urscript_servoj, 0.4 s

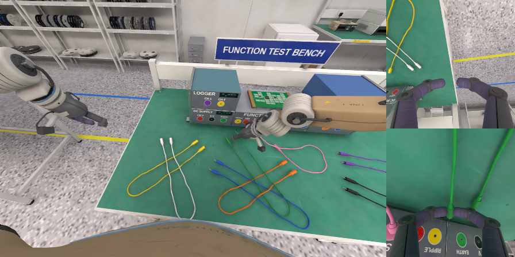R joints 92 30 -115 96 -43 -18 35, 498 -173 870, 41 21 -89, -45 89 0, 7, tips 0 -12 129, 0 11 130. L joints 142 62 -128 128 -74 8 56, 367 372 1043, 29 -3 -96, 10 99 0, 19, tips 0 18 130, 0 -17 130. Torso joints 520. Base. Camera 97 9 1385, 64 6 -77, 10 -99 0
servoj([1.6123, 0.5199, -2.0084, 1.6789, -0.7537, -0.3193, 0.6183]) # right
rq_move(241) # right
set_thumb([0.000, -0.012, 0.129]) # right
set_index([0.000, 0.011, 0.130]) # right
servoj([2.4729, 1.0891, -2.2261, 2.2326, -1.2870, 0.1460, 0.9804]) # left
rq_move(217) # left
set_thumb([0.000, 0.018, 0.130]) # left
set_index([0.000, -0.017, 0.130]) # left
set_torso([0.520])
set_base([0.000, 0.000, 0.0000])

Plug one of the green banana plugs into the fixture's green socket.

servoj([1.7670, 0.7148, -1.9611, 1.8202, -0.8736, -0.1934, 0.8605]) # right
rq_move(255) # right
set_thumb([0.000, 0.000, 0.121]) # right
set_index([0.000, -0.007, 0.118]) # right
servoj([2.4835, 1.0864, -2.2217, 2.2314, -1.2940, 0.1581, 0.9817]) # left
set_index([0.000, -0.017, 0.131]) # left
set_torso([0.516])
set_base([0.000, 0.000, -0.0002])
